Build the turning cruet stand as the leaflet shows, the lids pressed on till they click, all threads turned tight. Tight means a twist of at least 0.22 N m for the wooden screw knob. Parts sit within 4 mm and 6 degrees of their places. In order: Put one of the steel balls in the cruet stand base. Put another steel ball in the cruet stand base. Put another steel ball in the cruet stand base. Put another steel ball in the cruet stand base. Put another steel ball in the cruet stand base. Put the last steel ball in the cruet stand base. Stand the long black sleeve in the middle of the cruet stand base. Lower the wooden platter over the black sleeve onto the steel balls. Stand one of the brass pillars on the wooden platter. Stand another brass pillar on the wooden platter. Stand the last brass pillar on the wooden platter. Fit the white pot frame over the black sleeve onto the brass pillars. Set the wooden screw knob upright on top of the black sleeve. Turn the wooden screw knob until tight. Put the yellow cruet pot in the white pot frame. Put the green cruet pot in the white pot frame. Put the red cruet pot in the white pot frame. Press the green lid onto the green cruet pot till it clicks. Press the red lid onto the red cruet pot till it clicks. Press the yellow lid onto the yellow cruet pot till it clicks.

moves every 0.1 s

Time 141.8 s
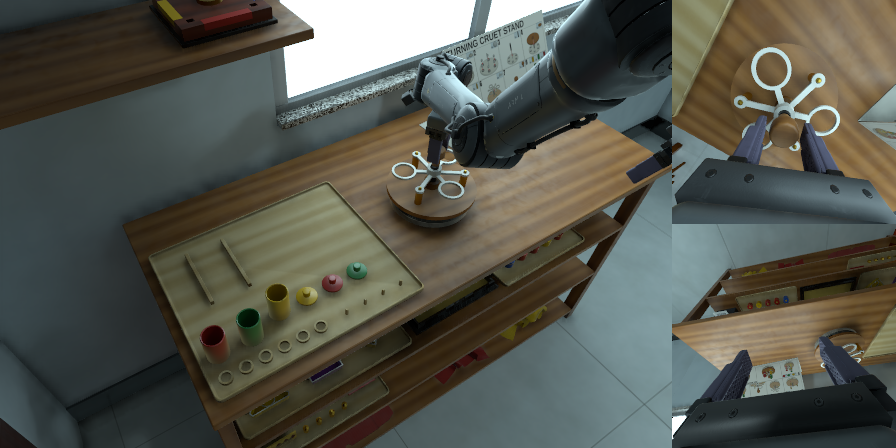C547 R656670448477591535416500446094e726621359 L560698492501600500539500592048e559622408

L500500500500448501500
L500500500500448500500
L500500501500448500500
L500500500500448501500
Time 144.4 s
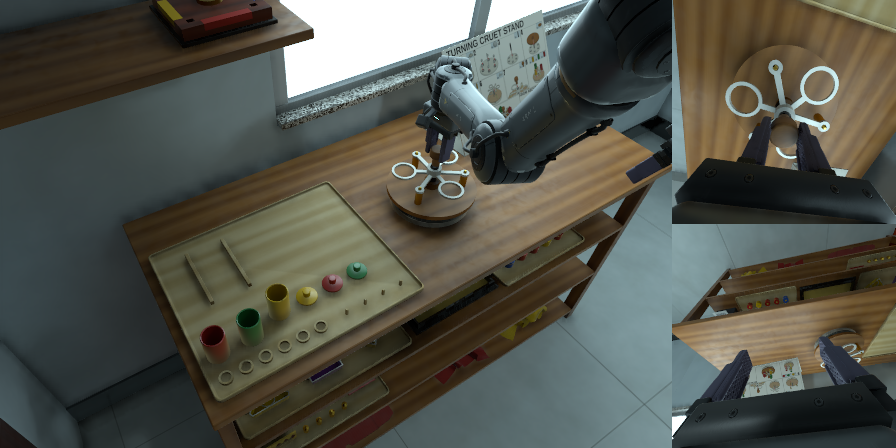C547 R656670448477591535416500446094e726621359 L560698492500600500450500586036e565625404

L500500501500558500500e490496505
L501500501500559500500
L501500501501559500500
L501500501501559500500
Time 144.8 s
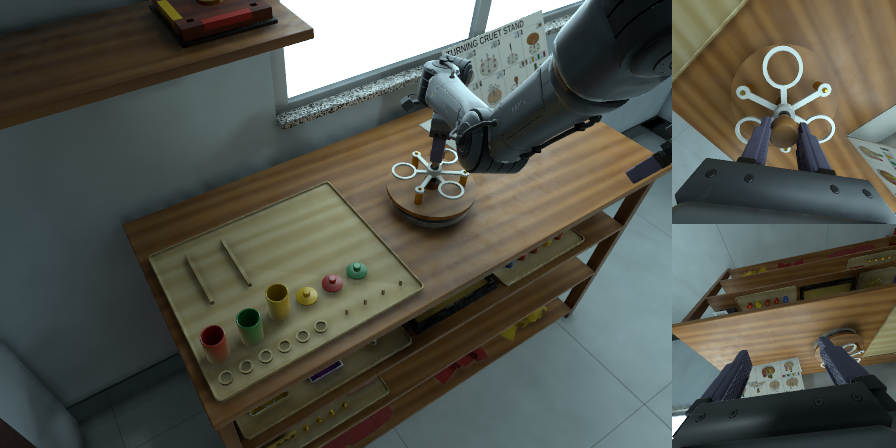C547 R656670448477591535416500446094e726621359 L560698492500600500536500593036e560622407

L501500501500558500500
L501500500500558500500
L501500500500558500500
L500500500500558500500e486486512
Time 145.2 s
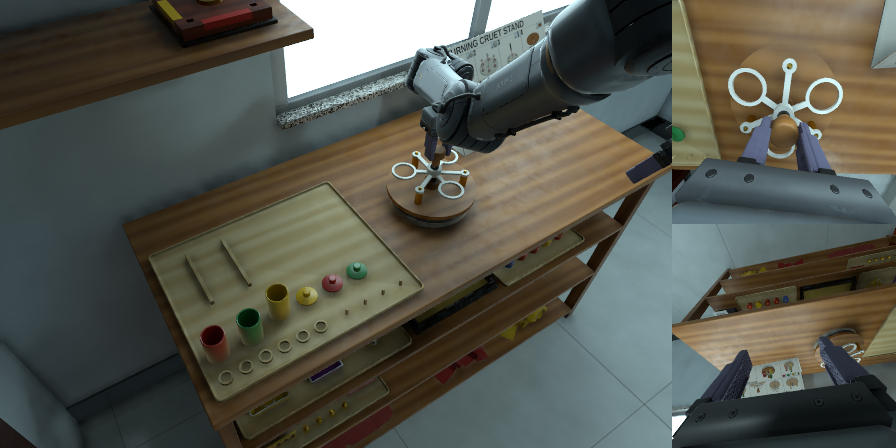C547 R656670448477591535416500446094e726621359 L560698492500600500596500529036e552616414

L500500500500558500500
L500500500500558500500
L500500500500558500500
L500500500500558500500
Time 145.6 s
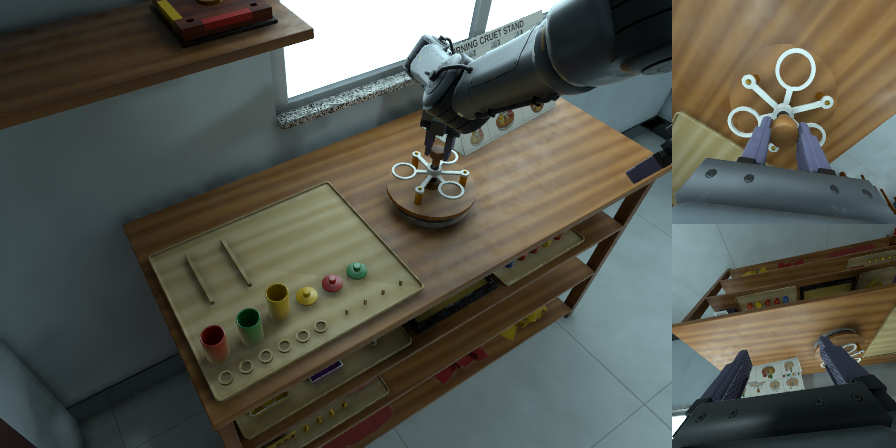C547 R656670448477591535416500446094e726621359 L560698492500600500582500443036e547610419

L500500500500553500500e495491507
L500500500500533500500
hold
hold
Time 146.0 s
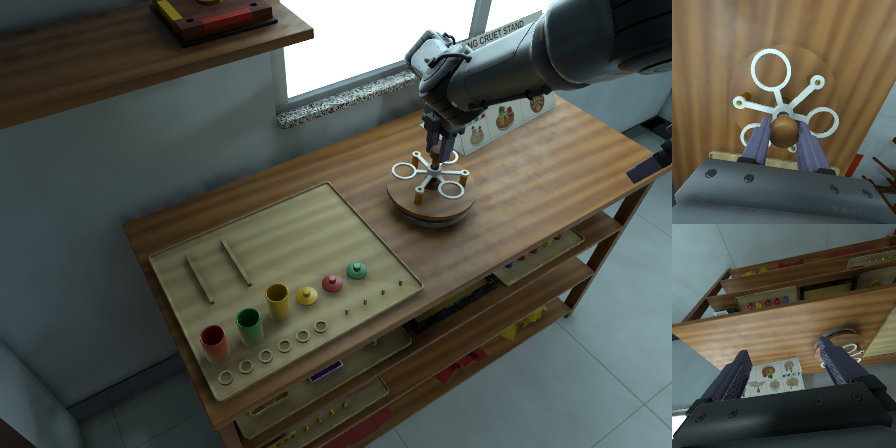C547 R656670448477591535416500446094e726621359 L560698492500600500553500415036e546607421

hold
L500500500500500500512
hold
hold
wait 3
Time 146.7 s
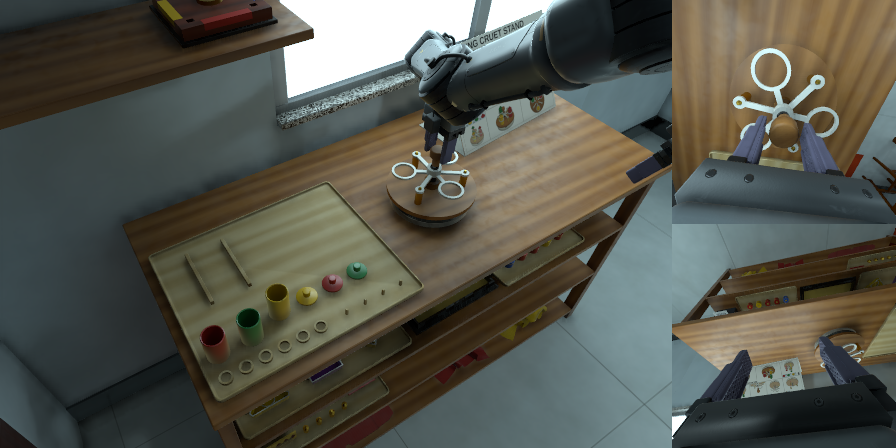C547 R656670448477591535416500446094e726621359 L560698492500600500553500415048e546607421

L500500500500488500500
L500500500500466500500
L500500500500451500500
L500500500500447500500e507513490
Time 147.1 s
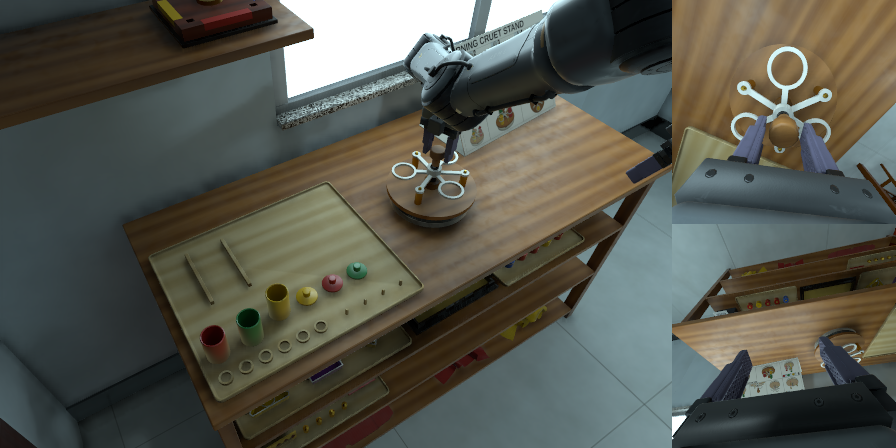C547 R656670448477591535416500446094e726621359 L560698492500600500585500447048e547609420

L500500500500447500500
L500500500500447500500
L499500500500447501500
L500500500500447501500e514515485
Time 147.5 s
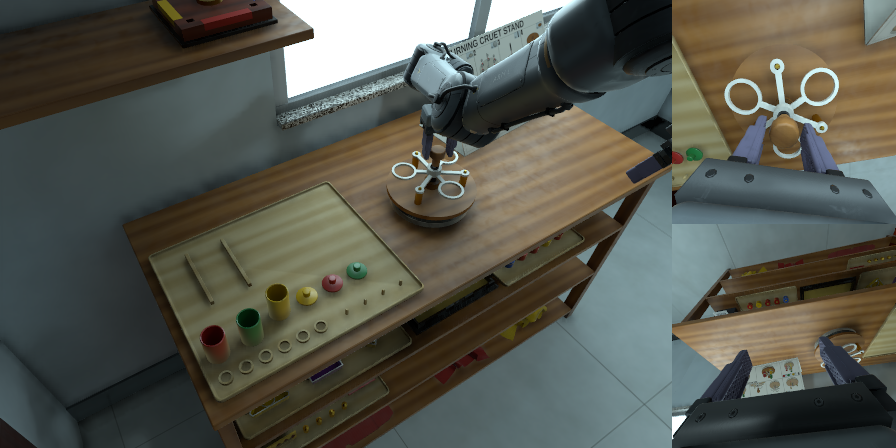C547 R656670448477591535416500446094e726622359 L560698492500600500596500527048e551615415

L501500500500447500500
L501501499500447500500
L499500500501446501500
L500500500501447501500
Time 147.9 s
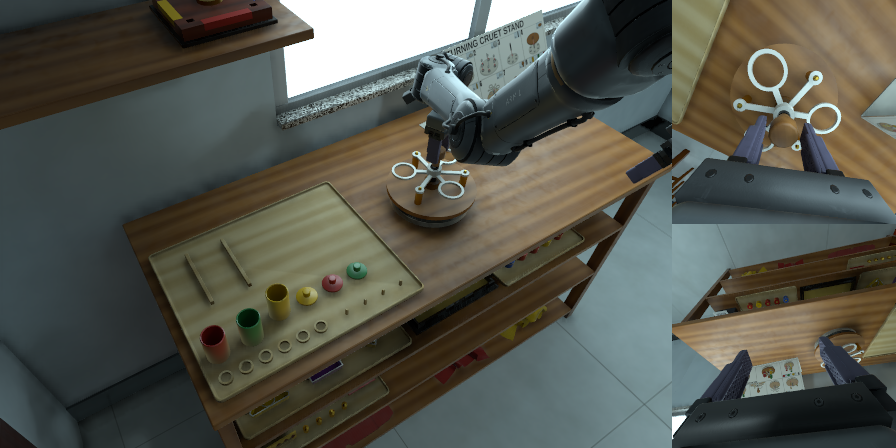C547 R656670448477591535416500446094e726621359 L560698492500600500545500589048e558621409

L501500500500447500500
L500500501500447500500
L500500501500447500500
L500500500500447500500
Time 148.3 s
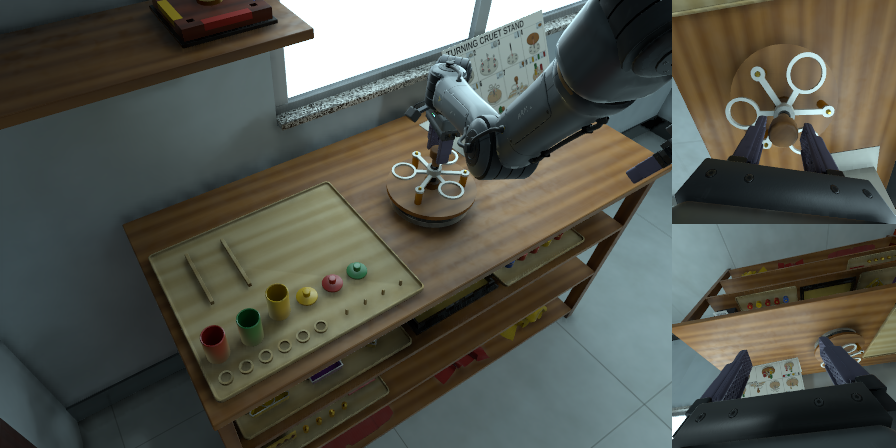C547 R656670448477591535416500446094e726621359 L560698492500600500465500594048e564624405

L500500500500447501500
L500500500500447501500
L500500500501448500500
L500500500500448500500
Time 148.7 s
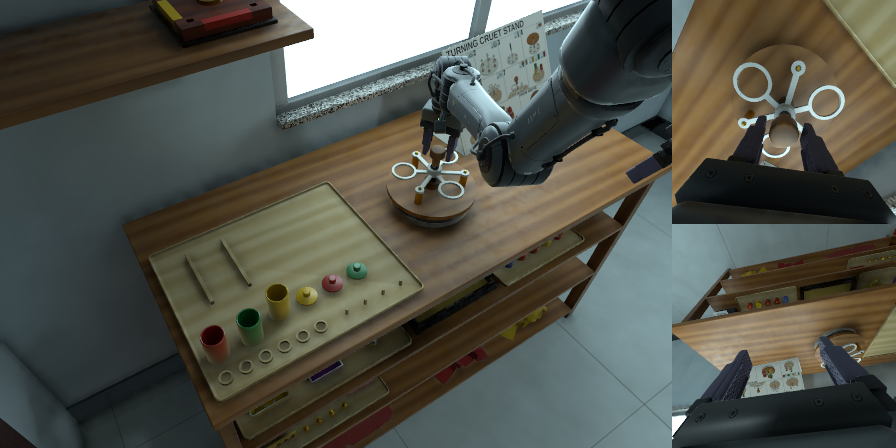C547 R656670448477591535416500446094e726621359 L560698492500600500407500537048e568626403

L500500500500447500500
L500500501500447501500
L500500500500460501484
L500499501500481500500
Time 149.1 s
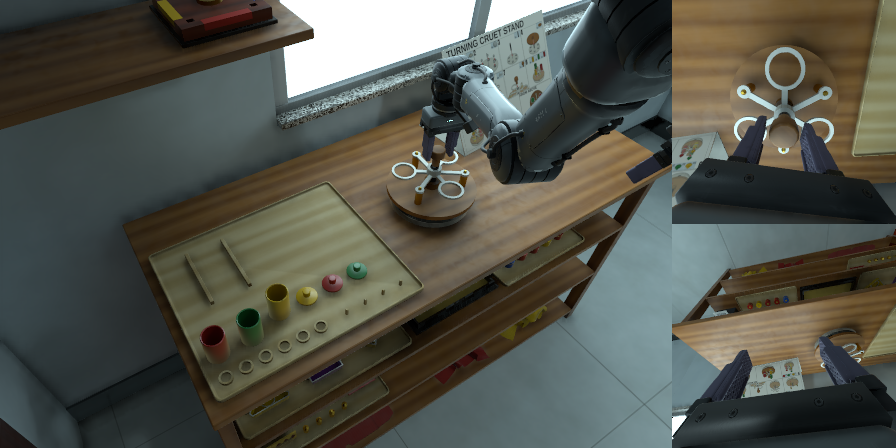C547 R656670448477591535416500446094e726621359 L560698492500600500407500465048e572625405

L500500500
hold
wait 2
L500501500500501500495
hold
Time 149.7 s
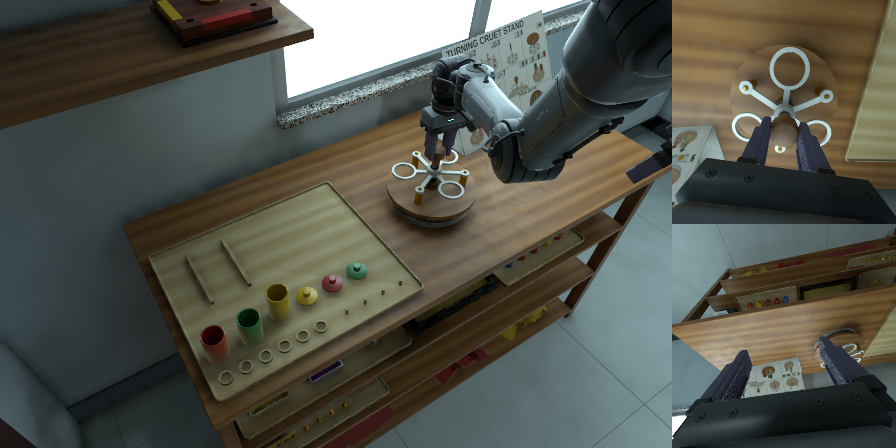C547 R656670448477591535416500446094e726621359 L560698492500600500408500461036e573625405

hold
L500501500500525500500
L500501500500550500500
L500501500500558501500
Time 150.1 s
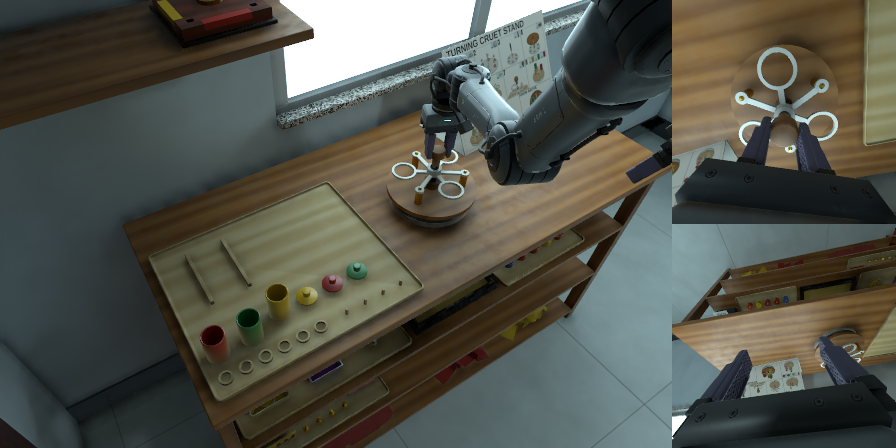C547 R656670448477591535416500446094e726621359 L560698492500600500400500497036e571625404

L500501500500559501500
L500501500500559500500
L500501500500559500500
L500501500500559501500e490498503
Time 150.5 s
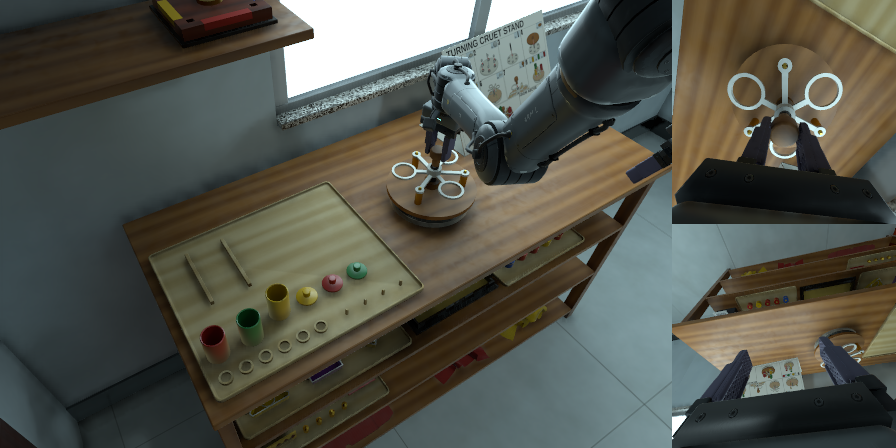C547 R656670448477591535416500446094e726621359 L560698492501600500435500576036e565625404

L500501500500559501500
L499501500500559500500
L499501500501559500500
L500501501501559500500
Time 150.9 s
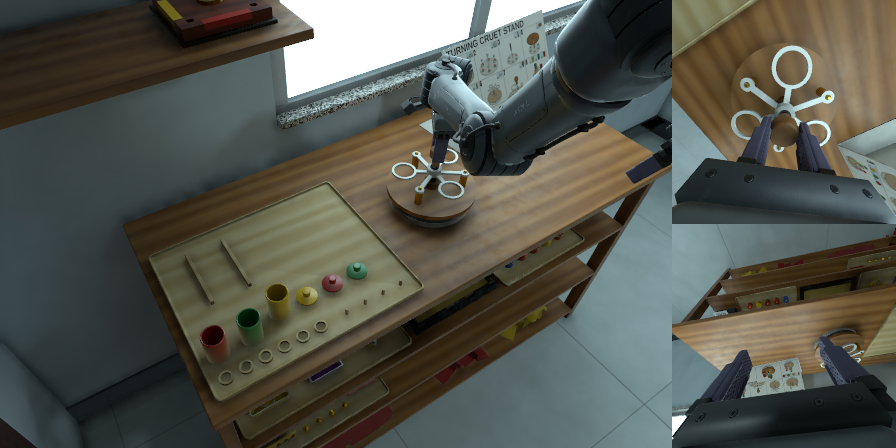C547 R656670448477591535416500446094e726621359 L560698492500600500519500598036e560623407

L500501501500559500500
L500501501500559500500
L500501501501559500500
L500501501501559500500e486487511
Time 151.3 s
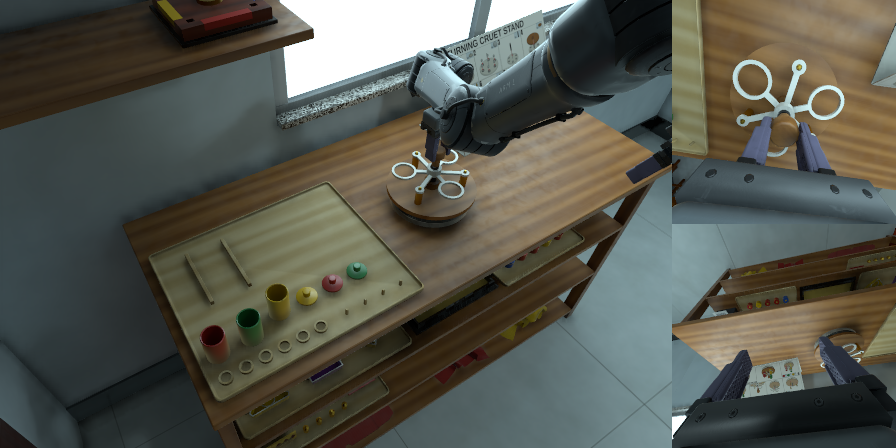C547 R656670448477591535416500446094e726621359 L560698492500600500589500546036e552616414

L500501501501559500500
L500501501501559500500
L500501501500559500500
L500501501500559500500
